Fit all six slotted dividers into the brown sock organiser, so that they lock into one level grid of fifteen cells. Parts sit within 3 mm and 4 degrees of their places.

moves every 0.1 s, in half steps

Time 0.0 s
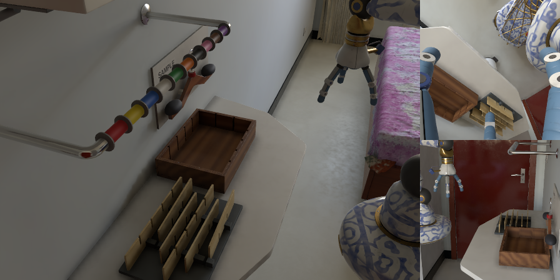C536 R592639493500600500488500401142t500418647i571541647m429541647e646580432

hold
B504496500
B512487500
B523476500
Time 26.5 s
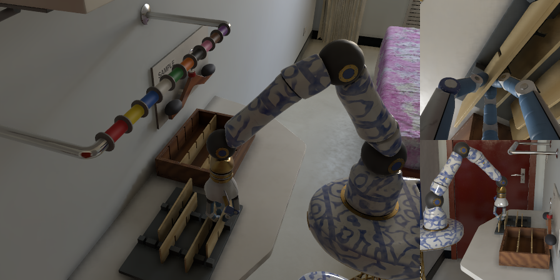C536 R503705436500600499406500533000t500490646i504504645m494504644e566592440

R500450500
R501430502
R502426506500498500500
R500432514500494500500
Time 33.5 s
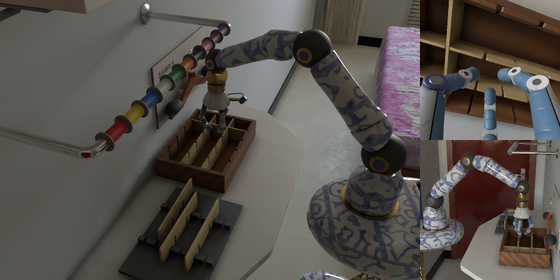C536 R500693527499600500439499421029t500475646i519511647m481511646e562601482

R489500402497536499500e500474441
R488498401500538500500i501500500
R488500401500538500500
R489500402499536498500
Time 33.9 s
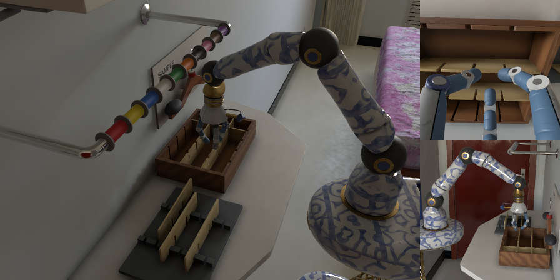C536 R498694506499600500420499440029t500477646i520511647m481511646e562596469

R489500402497536499500m499500500
R488500401498538501500
R488498401498538501500
R488498401499538498500
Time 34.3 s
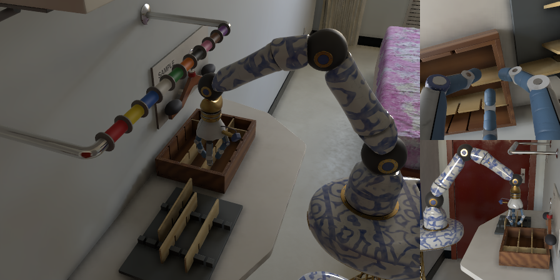C536 R496693485499600500407499464029t500477646i520511647m480511646e564593459

R489500402499538498500
R488500401498538501500
R488500401498536501500
R488500401498536501500
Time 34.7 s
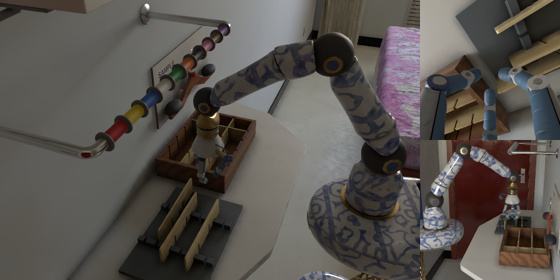C536 R494693464499600500400499491029t500477646i520511647m480511646e564592450

R488500401500538500500
R489500402500538500500
R489500402497538499500
R489502405497536499500
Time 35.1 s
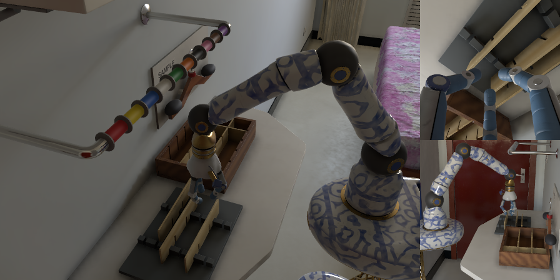C536 R491694443500600500402500518029t500477646i520511647m480511646e564593441

R490510414498532501500
R491518427500528500500
R494520454500518500500
R499520479498508501500
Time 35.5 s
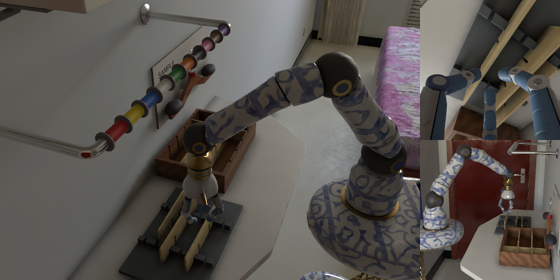C536 R490697428500600500407500537029t500477646i520511647m480511646e562596433

R500512496
R500504500
R500500500500500500500
R500500500
R500502500t500502500i497499500m502499500
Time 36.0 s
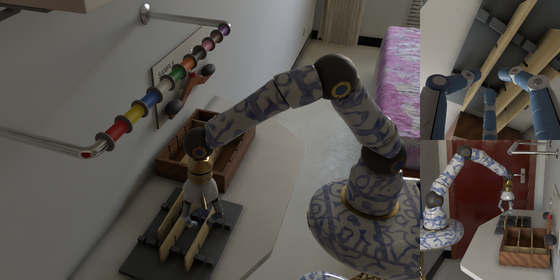C536 R490698427500600499408500538029t500477646i520511647m480511646e561596433

R500510500t500504500i495498500m504498500
R500520500t500504500
R500528500t500504500i495497500m504498500
R500532500t500504500i495497500m504498500
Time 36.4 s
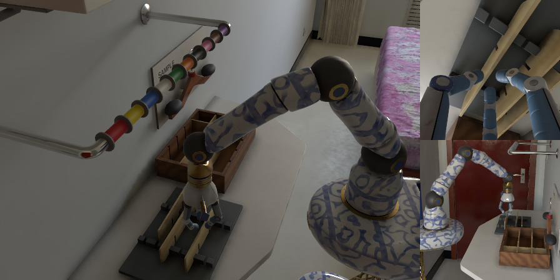C536 R490702427500600499408500538021t500482646i515509647m484510646e560598433

R500528500t500504500m504498500
R502520499t500504500i495497499m504498500
R500510500t500504500i495497499m504498500
Rt500504500i495497500m504498500
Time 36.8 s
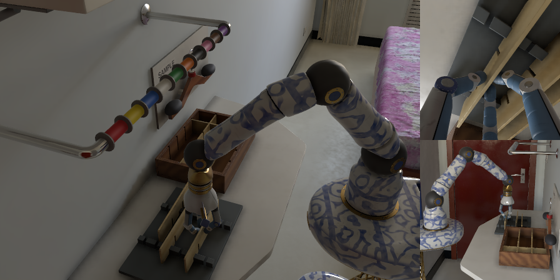C536 R490707427500600499408500538010t500486646i510506646m488507646e558599432

Rt500500501m504497500
Rt500499500i501500500m504497500
Rm504497500
Rm504497500
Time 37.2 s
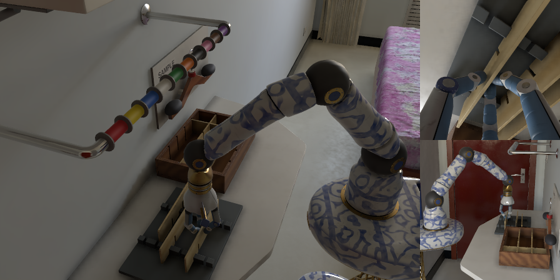C536 R490707427500600499408500538007t500486647i509506647m492505647e558599432

Rt500501500i499499500
Rt500512494i486492492m513492491
Rt500522487i474485481m524486480
Rt500529481i468481470m530482469
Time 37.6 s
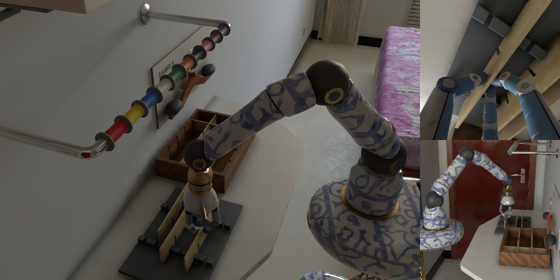C536 R490707427500600499408500538001t500488646i506504645m495503646e558599432

R500498500t500527483i470482472
R500490500m530482471
R500476500
R500454500
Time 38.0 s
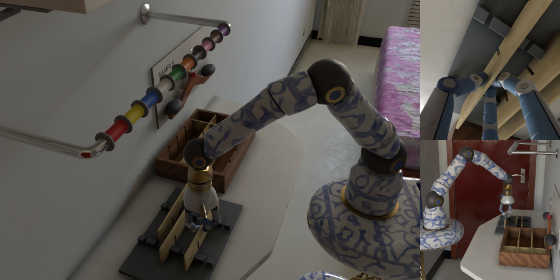C536 R490705427500600499408500538000t500489646i505503645m496503645e559599432

R501434502e526480500
R502426503
R502430506500498500500
R501446528502490499500
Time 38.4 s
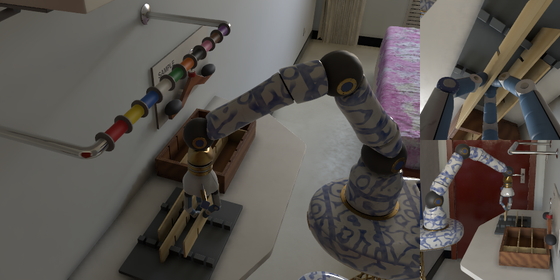C536 R490690428499600499407500538000t500489646i505504645m496503645e564594433

R503464548502480499500
R506482568500472500500
R507492581500466500500
R507500588501464497500
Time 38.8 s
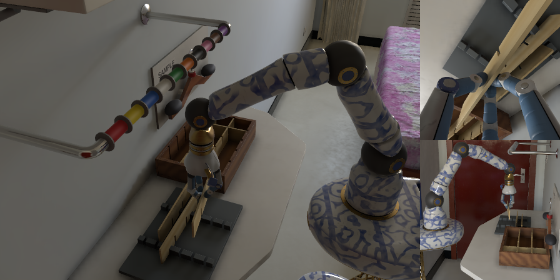C536 R491685441499600499402499519000t500489646i505503645m496503645e566591440

R506500587501464497500
R506502587500464500500
R507500588500462500500
R507502588500462500500
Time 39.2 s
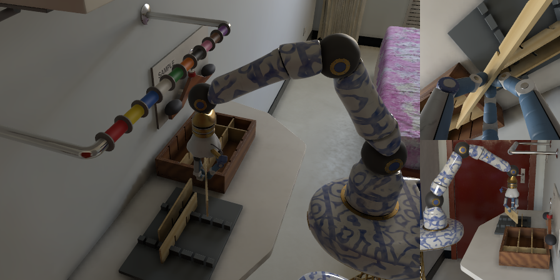C536 R492686459500600499400500492000t500489646i505503645m496503645e566591448

R507502588502464499500
R507500588502464499500
R506500587500464500500
R506500587501462502500
